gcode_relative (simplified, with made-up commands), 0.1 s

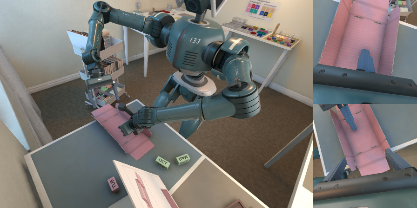R 483 -114 859, 10 58 -81, 98 -17 -1, 104. L 479 28 797, 3 -60 -80, -100 -6 0, 0. Base. Camera 736 426 1375, -56 -49 -67, -72 69 9

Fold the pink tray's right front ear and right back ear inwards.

T1 G91 G1 X-6.7 Y-7.0 Z-8.5 A0.0 B0.2 C-1.3 S110.0
T2 G91 G1 X0.0 Y0.0 Z0.0 A0.0 B0.0 C0.0 S0.1
